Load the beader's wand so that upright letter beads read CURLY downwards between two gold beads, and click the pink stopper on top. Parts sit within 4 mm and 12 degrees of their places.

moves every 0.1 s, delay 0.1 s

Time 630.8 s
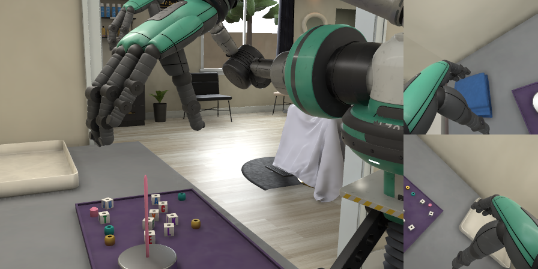C512 R466496487500600500416500445096t515488623i521606624m504606625r487607622l472604602e529509537 L487518362500600500584500554096t515512623i521394624m504394625r487393622l472396602e573501328

hold
R501496500 L501496500e498503502
R502489501e496496498 L501488501e497504506
R502481501e495489497 L501480501e497500510
R501474501500500501500e496481498 L501474501499500501500e498495512
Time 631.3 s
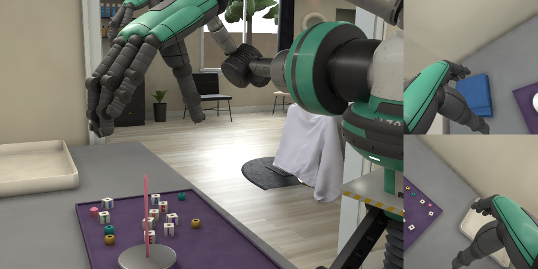C512 R467491487500600500416499445096t515488623i521606624m504606625r487607622l472604602e527507536 L487513362500600500584500554096t515512623i521394624m504394625r487393622l472396602e572501331

R501472501e497477498 L502473500e497492513
R501474500e498477499 L501476500500500500500e498491512
R499478499e500479500 L499480499e498490511
R499482499e500481500 L499483499e498492511
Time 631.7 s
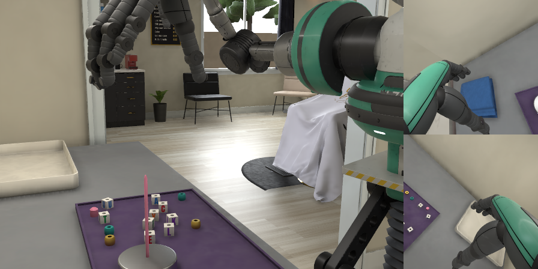C512 R467480488499600500416499445096t515488623i521606624m504606625r487607622l472604602e526496536 L487502362499600500584501554096t515512623i521394624m504394625r487393622l472396602e571497336

R499485499e500484500 L499486499e499495511
R499490499e500489499 L499491500500500499500e499498511
R499497499e499497499 Le498505510
Re499501499
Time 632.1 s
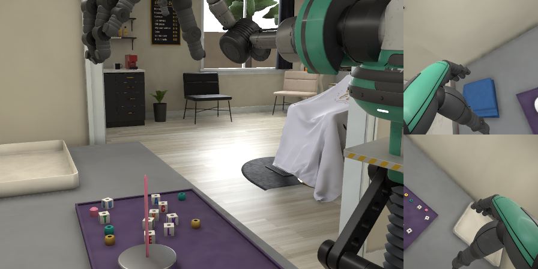C512 R467475487499600500416499445096t515488623i521606624m504606625r487607622l472604602e526492536 L487498362500600500584500554096t515512623i521394624m504394625r487393622l472396602e570496340

hold
hold
hold
L501499500
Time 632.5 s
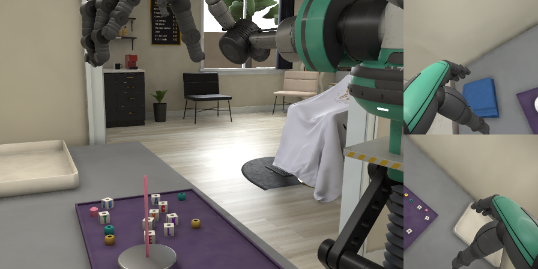C512 R466476487499600500416499445096t515488623i521606624m504606625r487607622l472604602e526492536 L487499362501600500584499554096t515512623i521394624m504394625r487393622l472396602e570497341

Ri498500500m500487500r500495501
Ri496500500m500461491r500472499l501485506
Ri495500500m501444468r501440477l505454502
Rm502454454r502442452l507437477
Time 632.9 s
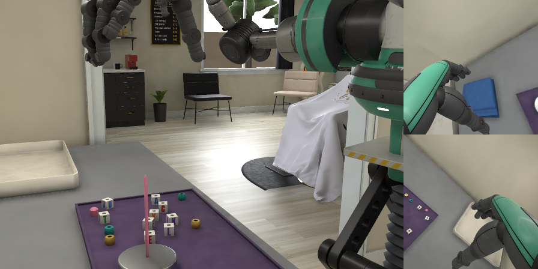C512 R466476487499600500416499445083t515488623i517606624m504566615r485573619l473585609e526492536 L487499362501600500584500554096t515512623i521394624m504394625r487393622l472396602e570497341

Ri498500500m502477460r505467448l506453454
Rm501494479r502492471l504482458
Rr500500489
Rl501500496
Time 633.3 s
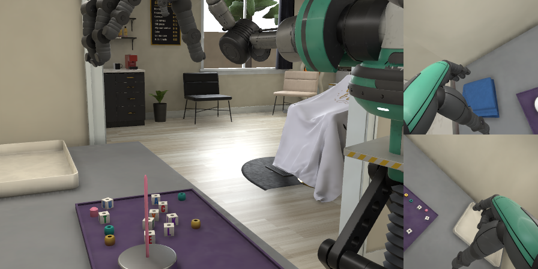C512 R466476487499600500416499445071t515488623i516605624m506543575r490540569l478539562e526492536 L487499362501600500584500554096t515512623i521394624m504394625r487393622l472396602e570497341

R501502499500500499500t500504501i500496501r500500497l501500497
R503507496499499499500t500510501i500490501r500500498
R505514492499497498500t500511501i500488501l500501498
R507523486498495497500t500513500i500487500
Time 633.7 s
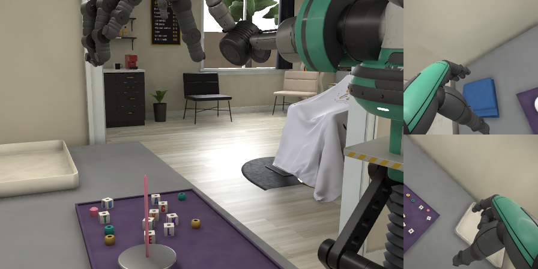C512 R467479485501600499417500444057t515497624i516595625m506543575r490540566l479539560e526495535 L487499362501600500584500554096t515512623i521394624m504394625r487393622l472396602e570497341

R510532481497493496500t500512500i500487500
R512539478496491496500t500513500i500487500
R513541477496490495500t500514500i500487500
R513542476495490494500t500512500i500495500
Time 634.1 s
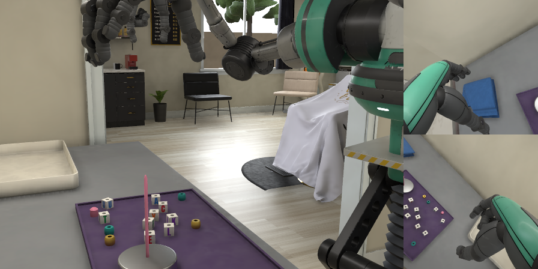C512 R472495476507600495425502434034t515512624i516579625m506543575r490540566l479539560e529506534 L487499362501600500584500554096t515512623i521394624m504394625r487393622l472396602e570497341

R514542476495490494500t500503500i500495500
R514542476495490494500t500502500
R513542476495489494500t500502500
R513543476495489494500i500497500m500500499
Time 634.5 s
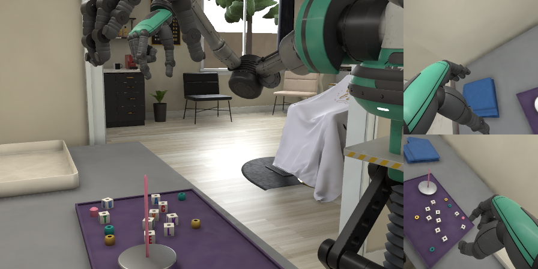C512 R479513465518598490437503423026t515518624i516575625m506543575r490540566l479539560e533518532 L487499362501600500584500554096t515512623i521394624m504394625r487393622l472396602e570497341

R513543476495490495500t500501500i499500500m500501500
R513543476496490495500t500502500i500498500m500501500
R513542476496490495500t500501500i499500500m500500501
R513542476495490494500
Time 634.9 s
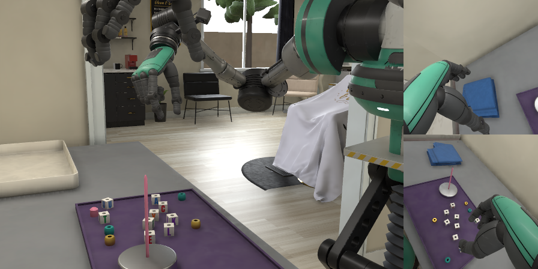C512 R485534453529595487451503413023t515520624i515573625m506544575r490540566l479539560e537526530 L487499362501600500584500554096t515512623i521394624m504394625r487393622l472396602e570497341

R513542476495491495500
R513542476496491495500
R514543476497493496500
R514542475498496498500
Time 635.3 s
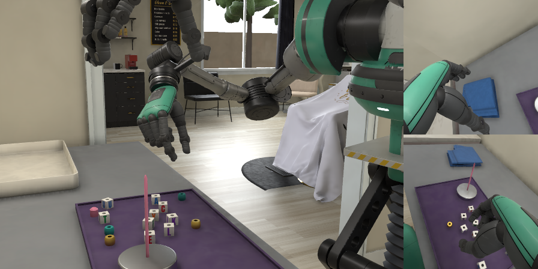C512 R490550444536592486462501408023t515520624i515574625m506543575r490540566l479539560e540532527 L487499362501600500584500554096t515512623i521394624m504394625r487393622l472396602e570497341

R514540476499499500500
R512536479
R510530483
R507521488
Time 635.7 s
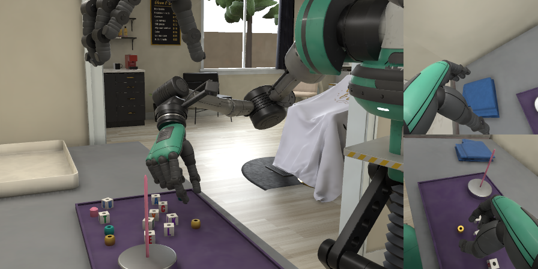C512 R496567434537592486463501407023t515520624i515574625m506543575r490540566l479539560e542537524 L487499362501600500584500554096t515512623i521394624m504394625r487393622l472396602e570497341

R504512493
R502505497
hold
hold
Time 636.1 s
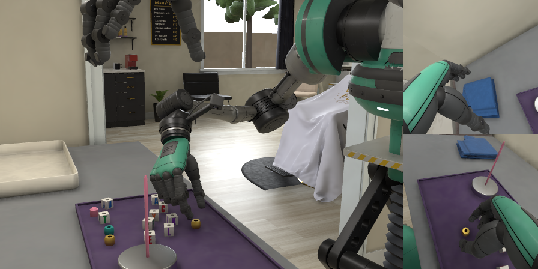C512 R497570433537592486462500407023t515520624i515574625m506543575r490540566l479539560e543538523 L487499362501600500584500554096t515512623i521394624m504394625r487393622l472396602e570497341

hold
R500503497t499504500i500496500
R500507495500500501500t499505500i500495500
R500510496t500505500i500495500
R500511498t500504500i500495500
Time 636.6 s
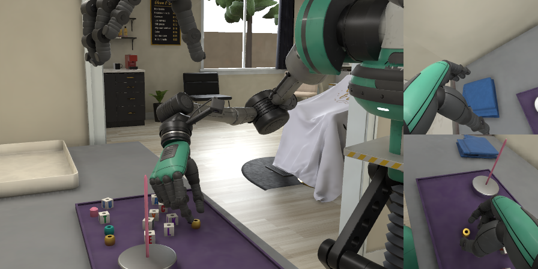C512 R497572431536592486462500407017t515525624i515570625m506543575r490540566l479539560e543539522 L487499362501600500584500554096t515512623i521394624m504394625r487393622l472396602e570497341

R500509499t500504500i500495500
R500506500t500504500i500495500
R500503500t500504500i500495500
Rt500504500i500495500
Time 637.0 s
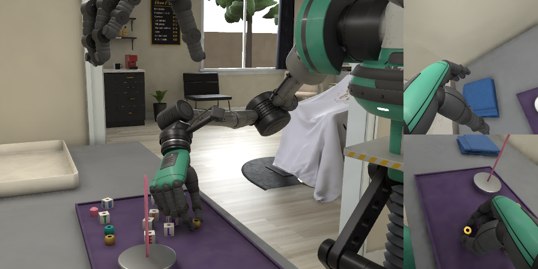C512 R497575431536592485462500407009t515529624i515564626m506543575r490540566l479539560e544539522 L487499362501600500584500554096t515512623i521394624m504394625r487393622l472396602e570497341

Rt500504500i500495500
R501498500t500505500i501494500
R501492500t500501500i500498500
R499484499500501500500t501505498i501495498m500500499
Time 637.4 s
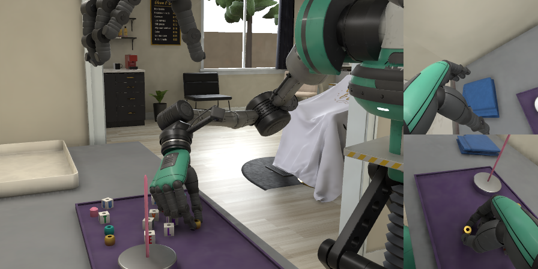C512 R497574431536592486462500407005t515531625i515560626m506543575r490540566l479539560e544539522 L487499362501600500584500554096t515512623i521394624m504394625r487393622l472396602e570497341

R497474494500506500500t501509497i501491497m500500497r500500497l500500498
R494466488500512500500t501512496i502489496l501500497
R491466481500516500500m500500497r500500497
R489469476500518500500i502489496m500500497r500500497l501501497
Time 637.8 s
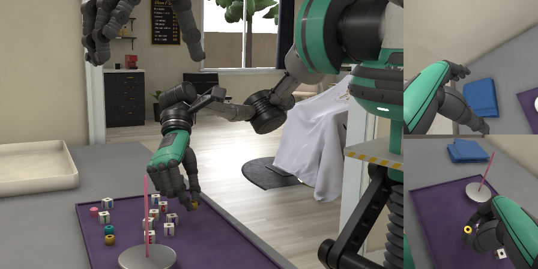C512 R494561426533592480449500414004t515533624i516559625m506544572r490540563l479539557e540538521 L487498362501600500584500554096t515512623i521394624m504394625r487393622l472396602e570497341

R488471474499519500500t501511497m500500497r500500497
R488472474499520500500m500500497r500500497l500500498
R489473475500520500500m500500497r500500497l500500498
R490472475500519500500
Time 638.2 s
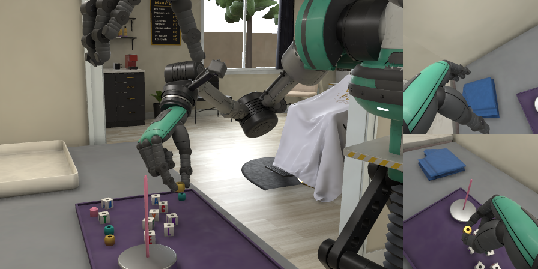C512 R488548413526592471424500435004t515532624i516559625m506544568r490540559l479540554e532539513 L487499362501600500584500554096t515512623i521394624m504394625r487393622l472396602e570497341

R489472474500519501500t501512497m500500497r500501497l500501498
R488473472500519501500
R486478469500517500500m500500497l500501498
R486484469500514500500
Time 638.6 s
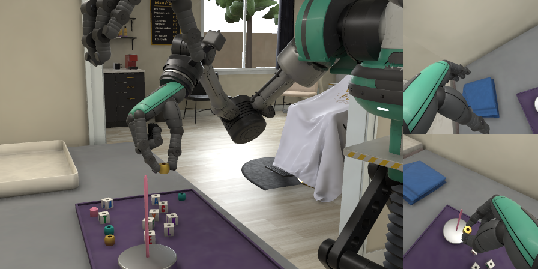C512 R483538402518592466411500455004t515533624i516559625m506544565r491541557l479541552e522540498 L487498362501600500584500554096t515512623i521394624m504394625r487393622l472396602e570497341

R489491474500508500500m500501498r499501499l500501499
R493497482
R496499492
R499500498499500501500m500500499r500502499
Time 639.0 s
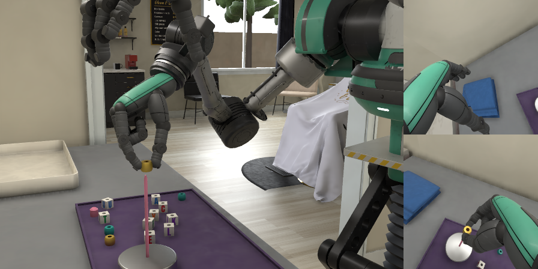C512 R480536394516592465408501461004t515533624i516559625m506545563r490542556l478542551e518539488 L487499361501600500584500554096t515512623i521394624m504394625r487393622l472396602e570497341

hold
hold
hold
hold
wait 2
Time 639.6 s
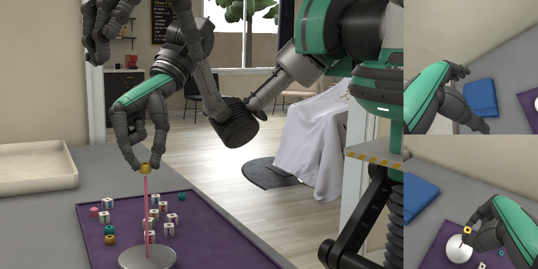C512 R480536394515592464408500461004t515533624i516559625m506545563r490543556l478542551e519540489 L487499362501600500584500554096t515512623i521394624m504394625r487393622l472396602e570497341

R500502502
R500505503
R500508502
R500511501
